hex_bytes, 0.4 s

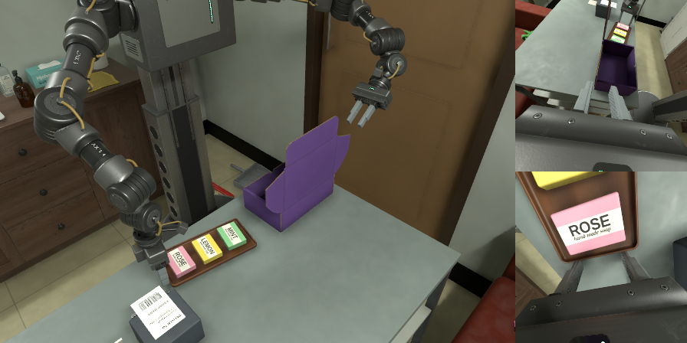R -301 813 638, 0 100 -1, 52 -1 -85, 70. L 276 603 1022, -58 58 -57, -69 2 72, 30. Base. Camera 1609, -3 61 79, 100 5 0

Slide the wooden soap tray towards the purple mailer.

8C97E66F27FB7F68070EE800800800800800800B9D800800800
